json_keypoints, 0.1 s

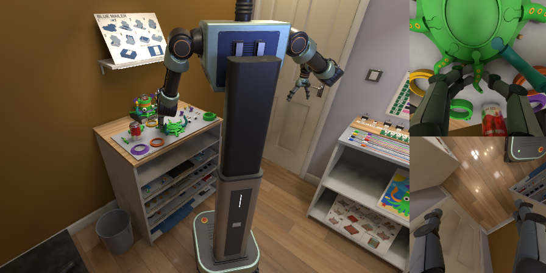R 424 -592 1078, 0 0 -100, 0 100 0, 126, tips 0 -75 146, 12 74 147, -12 74 147. L 460 375 911, -4 14 -99, -100 -9 2, 13, tips 0 15 144, 12 -15 146, -12 -14 146. Base. Camera -809 295 1625, 83 -15 -54, -17 -99 1
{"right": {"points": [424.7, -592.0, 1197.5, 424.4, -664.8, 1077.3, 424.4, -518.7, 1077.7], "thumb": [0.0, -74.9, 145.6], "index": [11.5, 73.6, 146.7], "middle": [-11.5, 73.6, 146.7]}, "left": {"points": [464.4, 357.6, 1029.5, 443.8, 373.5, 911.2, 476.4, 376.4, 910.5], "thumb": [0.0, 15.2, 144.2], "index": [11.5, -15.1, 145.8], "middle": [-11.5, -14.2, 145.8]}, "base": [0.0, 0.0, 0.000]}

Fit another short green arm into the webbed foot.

{"right": {"points": [424.6, -591.9, 1197.6, 424.3, -664.7, 1077.5, 424.3, -518.6, 1077.8]}, "left": {"points": [463.9, 359.4, 1028.1, 449.8, 373.9, 909.4, 470.0, 375.7, 909.0], "thumb": [0.0, -0.7, 137.0], "index": [11.5, -2.2, 140.8], "middle": [-11.5, -1.5, 140.9]}, "base": [-0.1, 0.1, 0.000]}
